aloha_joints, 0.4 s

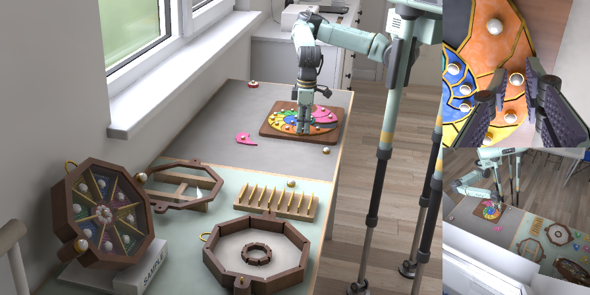R joints -33 101 -88 117 -79 87 -84, 210 434 41, 0 0 -100, -80 60 0, 20. Torso joints 571. Base. Camera -1047 1415 756, 79 -42 -45, -47 -88 0
[-0.575, 1.763, -1.535, 2.038, -1.386, 1.516, -1.459, 0.16, 0.571, 0.000, 0.000, 0.000]

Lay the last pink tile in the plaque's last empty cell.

[-0.575, 1.781, -1.505, 2.023, -1.356, 1.536, -1.470, 0.25, 0.571, 0.000, 0.000, 0.000]
